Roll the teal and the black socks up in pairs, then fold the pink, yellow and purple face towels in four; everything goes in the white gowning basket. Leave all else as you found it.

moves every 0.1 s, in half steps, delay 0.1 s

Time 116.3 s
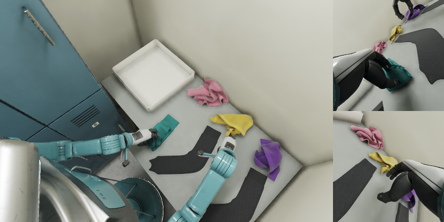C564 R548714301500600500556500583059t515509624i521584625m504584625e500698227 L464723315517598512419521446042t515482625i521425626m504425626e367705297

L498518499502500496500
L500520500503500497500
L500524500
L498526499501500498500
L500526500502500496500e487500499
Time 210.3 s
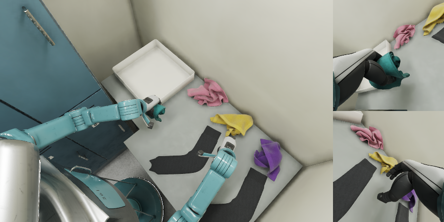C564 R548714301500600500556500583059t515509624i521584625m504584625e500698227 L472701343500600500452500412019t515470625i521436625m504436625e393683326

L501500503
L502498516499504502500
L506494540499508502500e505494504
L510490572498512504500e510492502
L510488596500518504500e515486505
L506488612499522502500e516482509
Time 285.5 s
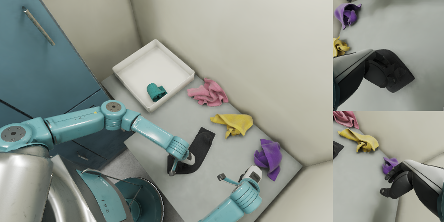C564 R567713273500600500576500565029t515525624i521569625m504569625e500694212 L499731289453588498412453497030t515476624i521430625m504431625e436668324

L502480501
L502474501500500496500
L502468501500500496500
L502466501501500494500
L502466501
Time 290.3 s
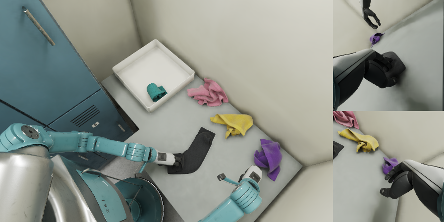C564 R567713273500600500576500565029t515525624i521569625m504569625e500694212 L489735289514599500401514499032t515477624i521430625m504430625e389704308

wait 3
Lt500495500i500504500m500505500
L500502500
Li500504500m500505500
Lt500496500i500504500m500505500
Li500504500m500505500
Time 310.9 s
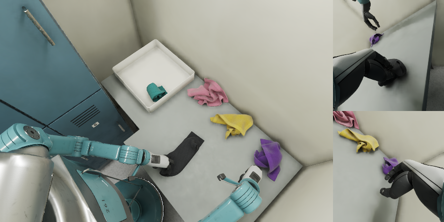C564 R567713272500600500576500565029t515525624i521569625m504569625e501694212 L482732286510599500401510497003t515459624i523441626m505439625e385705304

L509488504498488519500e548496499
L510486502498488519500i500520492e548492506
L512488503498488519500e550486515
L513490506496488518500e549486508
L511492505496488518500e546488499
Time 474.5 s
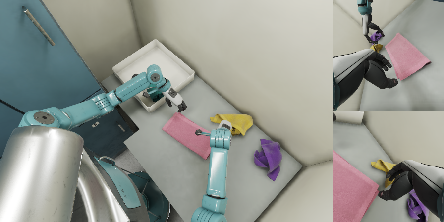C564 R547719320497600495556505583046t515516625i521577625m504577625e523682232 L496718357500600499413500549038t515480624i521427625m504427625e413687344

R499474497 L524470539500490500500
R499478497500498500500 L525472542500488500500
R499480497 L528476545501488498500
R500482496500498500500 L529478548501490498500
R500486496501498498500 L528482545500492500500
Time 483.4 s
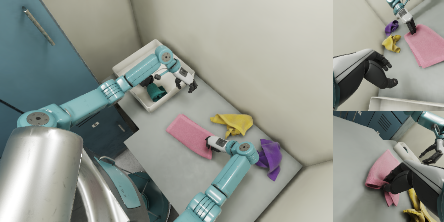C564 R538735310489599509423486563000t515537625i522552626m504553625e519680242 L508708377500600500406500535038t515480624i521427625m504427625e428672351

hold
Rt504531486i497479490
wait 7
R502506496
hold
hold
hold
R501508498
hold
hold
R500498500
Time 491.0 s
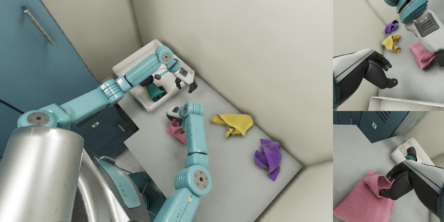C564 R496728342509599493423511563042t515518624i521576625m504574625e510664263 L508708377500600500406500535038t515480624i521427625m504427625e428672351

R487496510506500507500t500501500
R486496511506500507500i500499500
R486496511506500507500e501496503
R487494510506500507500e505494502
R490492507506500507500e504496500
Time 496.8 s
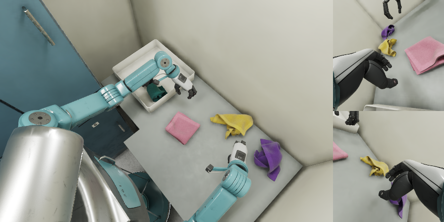C564 R556706295508598515548483586044t515517624i521576625m504577626e504700219 L507712368503600498409504542038t515480624i521427625m504427625e426677348

L464532403492522488500e459570445
L459526410494520489500e457564444
L459518425494516489500e460552447
L466510443495512491500e468536458
L478506466e481520474
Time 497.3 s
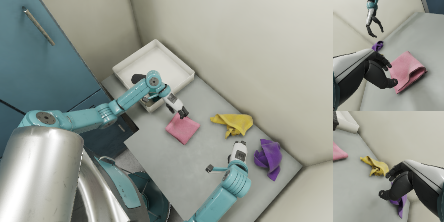C564 R556706295508598515548483586044t515517624i521576625m504577626e504700219 L497718345513599491419516557038t515480624i521427625m504427625e416694334

L490502487498502499500
L499502497
L500500500
hold
L500500500t500502500i500497500m500497500
L500504500t500508500i500491500m500492500
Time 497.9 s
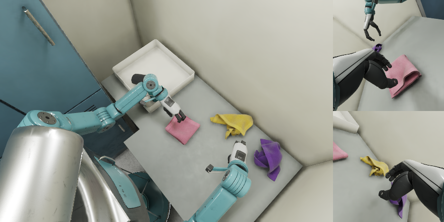C564 R556706295508598515548483586044t515517624i521576625m504577626e504700219 L495719342514598490420517558038t515480624i521427625m504427625e413697331

L502508501t500511500i500488500m500489500e494498508
L500514500t500509500e488498512
L500518500i500496500e489498510
L501522498
L501526498
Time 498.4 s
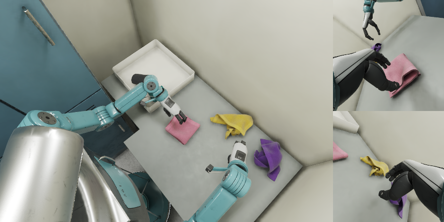C564 R556706295508598515548483586044t515517624i521576625m504577626e504700219 L495722342514598490420517558060t515491624i521415625m504416625e411696333

L500528500
L502528501
L503528499
L501526498
L501524498
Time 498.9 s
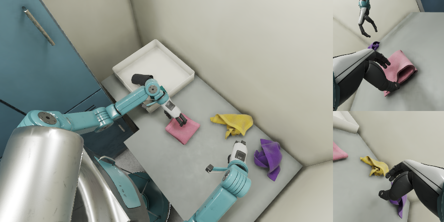C564 R556706295508598515548483586044t515517624i521576625m504577626e504700219 L496729342514598489420517558061t515491624i521415625m504415625e411697331

L501522498
L500516500
L500510500
L500506500
hold
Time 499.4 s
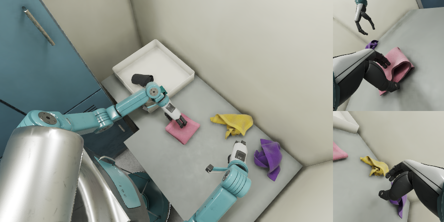C564 R556706295508598515548483586044t515517624i521576625m504577626e504700219 L496734342514598490420517558061t515491624i521415625m504415625e410698330

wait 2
Lm500499500
L502504501
L503506499
Lm501499500
L500504500
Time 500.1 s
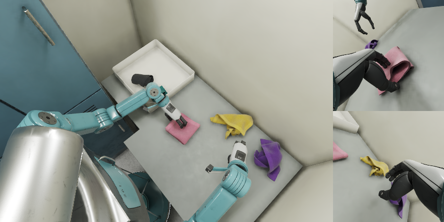C564 R556706295508598515548483586044t515517624i521576625m504577626e504700219 L496735342514598489420518558062t515492624i521415625m504415625e411698330

L500506500
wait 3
R500500500 Lm500500501
Lm499500501
hold
hold
Lt500494500i500505500m500505500
hold
L500506500499500497500i500505500m500506499
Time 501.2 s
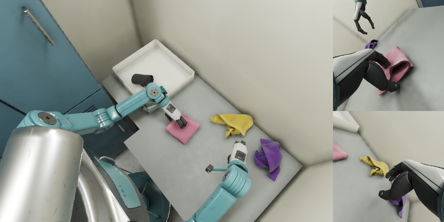C564 R556706294508598515548483586044t515517624i521576625m504577626e504700219 L496735342514598490420517558058t515490624i521417625m504417626e411698330

Lt500495500i500505500m500506499
L498506499i500505500m500505500
L498508499498500499500t500496500i500505500m500505500
L498508499497500497500t500496500i500505500m500505500
Lt500496500i500505500m500505500
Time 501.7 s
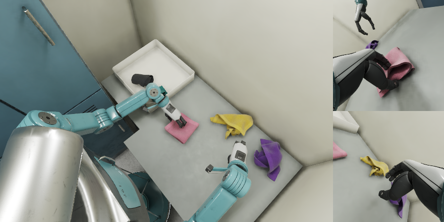C564 R556706294508598515548483586044t515517624i521576625m504577626e504700219 L496735342516598489421520558047t515485624i521423625m504423625e410698330

L499508502497500497500t500496500i500505500m500505500
L499506502t500496500i500505500m500505500
L497506501497500497500t500496500i500505500m500505500
L497508501495500496500t500496500i500505500m500505500
L497508501495500496500t500496500i500506500m500505500
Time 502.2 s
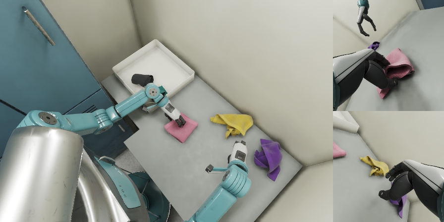C564 R556706294508598515548483586044t515517624i521576625m504577626e504700219 L496735342519597486422523557036t515480624i521429626m504429625e410698330

L498508499495500496500t500496500i500506500m500506500
L498508499495500496500t500496500i500506500m500506500
L497508501496500494500t500496500i500507499m500506499
L497508501494500493500t500496500i500507499m500506499
L497510501494500493500t500496500i500507499m500506499
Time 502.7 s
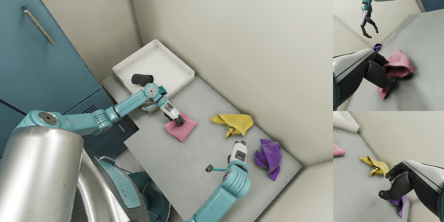C564 R556706294508598515548483586044t515517624i521576625m504577626e504700219 L496735342524595483423530556025t515476624i521436626m504436626e409699329

L498510499494500493500t500495500i500506500m500506500
L498508499494500493500t500495500i500506500m500506500
L497508501494500493500t499500500i500507499m500507499
Lt500500499i500509499m500508499
L498510499497500497500t500494499i499506498m501504498
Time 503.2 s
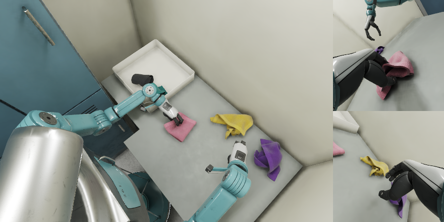C564 R556706294508598515548483586044t515517624i521576625m504577626e504700219 L496734342530593478425537555019t515475625i522441627m504441627e408699328

Lt501483496i499512495m501506496
Lt503472492i498518492m501509495
L500508500t503470490i498520491m500511495
hold
Lt505472490
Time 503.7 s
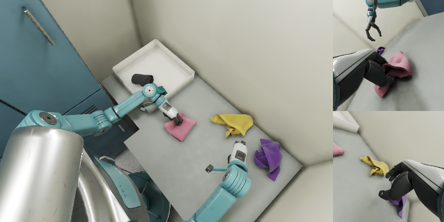C564 R556706294508598515548483586044t515517624i521576625m504577626e504700219 L496735342531592477426539555011t513470624i521445625m504443625e408699328

L497506501i498520491m501511495
Lt505472489
Lt505471489m501512495
L498506499
hold
L500500500500500500500i496520491m501512495
L500498500
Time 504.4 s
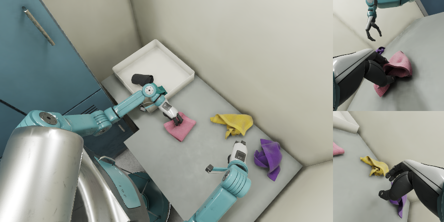C564 R556706295508598515548483586044t515517624i521576625m504577626e504700219 L496734342532592477426539555011t514470624i524446625m504443626e408699328

L498498499499498502500
L499490497t506470489i499521491m500512495
L501480498501496503500
L503472497501496503500m500512494
L503466497501496503500t505468488i497521490m500513494
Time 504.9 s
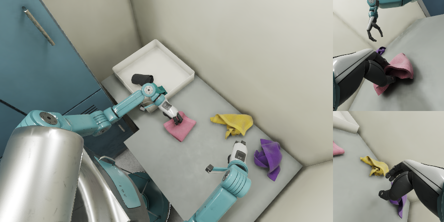C564 R556706295508598515548483586044t515517624i521576625m504577626e504700219 L496731342531593478424538553010t513471624i522447626m505445626e407699328

L505464498500496500500
L505466498500494500500
L503466497499492502500
L503464497499490502500
L504464500502490501500
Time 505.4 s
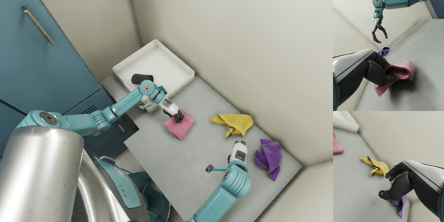C564 R556706295508598515548483586044t515517624i521576625m504577626e504700219 L497722341531593480421536549010t512471624i522448626m504445626e407699328

L505466502502488501500t506467488
L507466503500488500500
L507466503500488500500
L508466506500490500500m501513494
L508466506499490502500i497521490
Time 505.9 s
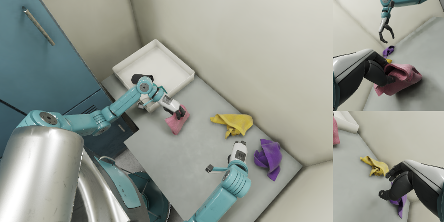C564 R556706295508598515548483586044t515517624i521576625m504577626e504700219 L499713342532594484416535540009t512471625i522448626m504445626e407699328

L509466508499488502500
L509466508502488501500
L509468508502490501500t507466487i498521490
L508474508500490500500
L507480505500492500500i498521490e500492515
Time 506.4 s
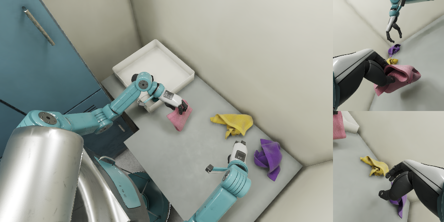C564 R556706295508598515548483586044t515517624i521576625m504577626e504700219 L502704344532594488412534532009t511471625i521448626m503446627e410698330

L505486504m502513493e496490520
L501492503500498500500e496494514
hold
hold
hold
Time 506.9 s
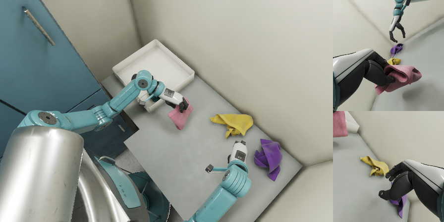C564 R556706295508598515548483586044t515517624i521576625m504577626e504700219 L502701345532594489411534529009t511471625i522449626m506445627e409697333

hold
hold
hold
hold
hold
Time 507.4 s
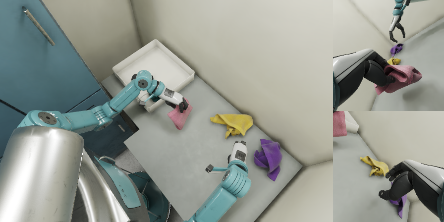C564 R556706295508598515548483586044t515517624i521576625m504577626e504700219 L502701345532594489411534529009t511471625i522449626m506445627e409697333

hold
hold
hold
hold
hold
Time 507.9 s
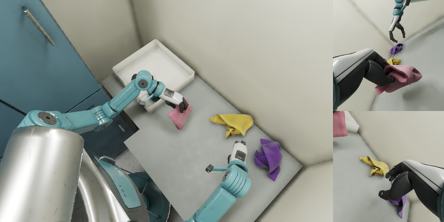C564 R556706295508598515548483586044t515517624i521576625m504577626e504700219 L502701345532594489411534529009t511471625i522449626m506445627e409697333

hold
hold
hold
hold
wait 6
L502498510502498501500
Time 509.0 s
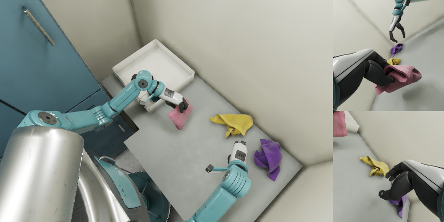C564 R556706295508598515548483586044t515517624i521576625m504577626e504700219 L502701345532594489411534529009t511471625i522449626m506445627e409697333

L506494542500488500500
L508486595500470500500e518486514
L505478653499452497500e528478521
L492470702500438496500e535468531
L465464738502426495500e536460538
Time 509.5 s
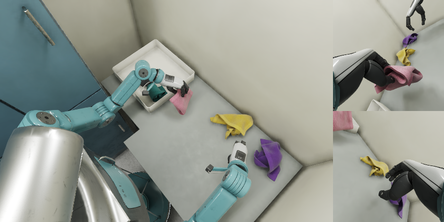C564 R556706295508598515548483586044t515517624i521576625m504577626e504700219 L504698369535594497406535505009t509471624i522450625m506445627e413694336

L436466749502420495500e535456539
L412478735505420493500e530456535
L401494701504426495500e525462526
L404506659506436496500e522470519
L421516616505450498500e519480511
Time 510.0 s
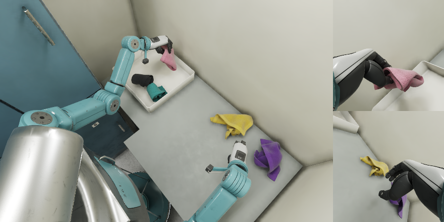C564 R556706295508598515548483586044t515517624i521576625m504577626e504700219 L485692429534592522425540447007t505471624i521451625m506445627e421682346

L443518575504466500500e515486505
L466514542504478500500e509494500
L484506517e503500497
Lm498514493
hold
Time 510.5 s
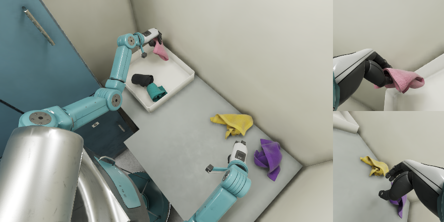C564 R556706295508598515548483586044t515517624i521576625m504577626e504700219 L474696444529591531439542433007t504470624i521452625m506445627e424679348

hold
Lt514466488i497518491m502514493
hold
hold
hold
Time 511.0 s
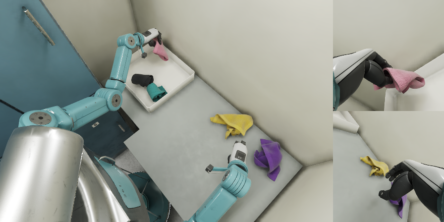C564 R556706295508598515548483586044t515517624i521576625m504577626e504700219 L474696444529591531439542433007t504471624i522453625m506445627e424679348

hold
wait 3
L502504501
L503510503e491500505
L504516506e486502507
L504522506e487502505
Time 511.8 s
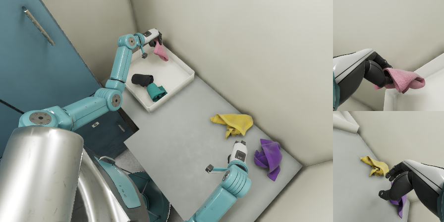C564 R556706295508598515548483586044t515517624i521576625m504577626e504700219 L475697444529591531439543433007t504471624i522453625m506445627e424679348

L505528504
L505528504
L503530503
L503528503
L501530503503500499500
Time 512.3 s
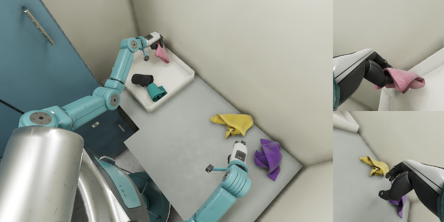C564 R556706295508598515548483586044t515517624i521576625m504577626e504700219 L476703445529590531439543433007t504471624i522453625m506445627e422679349

L499528502
L500528500
L500526500500498500500
L501528498
L499526497
